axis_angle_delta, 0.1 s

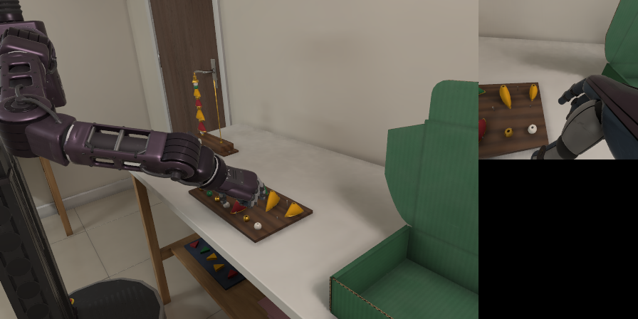R 391 -559 119, 23 45 -86, 89 -46 0, 48, tips 13 -2 105, 13 80 105, 5 36 63, -9 34 56, -18 33 50. Base. Camera 110 -1112 458, 42 83 -38, 87 -48 -9

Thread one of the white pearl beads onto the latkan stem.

position: 1.4 0.2 -3.1; rotation: 0.32 -0.19 -0.93 6.6; gripper: 3.2; thumb: 0.0 1.2 0.0; index: 0.0 -1.3 0.0; middle: 0.0 0.0 0.0; ring: 0.0 0.0 0.1; little: 0.0 0.0 0.0
base: 0.0 0.0 0.0
